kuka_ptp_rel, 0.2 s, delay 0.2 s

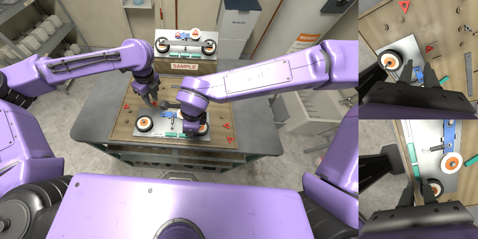R joints 126 23 69 125 92 81 -21, 321 -19 95, 1 -1 -100, 100 -2 1, 25. L joints 105 47 82 114 -45 -108 -22, 445 149 104, -1 1 -100, 84 -54 -1, 30. Torso joints 727. Base. Head 4 61. Camera 115 6 545, 48 3 -88, 7 -100 0

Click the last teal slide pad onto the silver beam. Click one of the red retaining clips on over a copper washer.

R: PTP_REL {A1 1.64, A2 7.43, A3 -6.23, A4 4.43, A5 -4.21, A6 0.40, A7 0.22}
R: GRIP(31.1)
L: PTP_REL {A1 -3.28, A2 -8.12, A3 1.39, A4 -8.20, A5 -2.47, A6 0.49, A7 -8.59}
